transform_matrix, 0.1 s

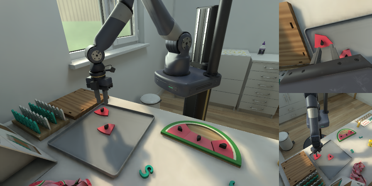R 529 3 876, 1 1 -100, -64 77 0, 30. Base. Camera 661 620 1209, -43 -79 -44, -87 50 -4
matrix: -0.772 -0.635 0.006 0.529 -0.635 0.772 0.006 0.003 -0.009 0.001 -1.000 0.876; gripper: 0.030
base: 0.000 0.000 0.000

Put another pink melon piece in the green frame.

matrix: -0.830 -0.558 0.005 0.537 -0.558 0.830 0.006 -0.009 -0.008 0.002 -1.000 0.863
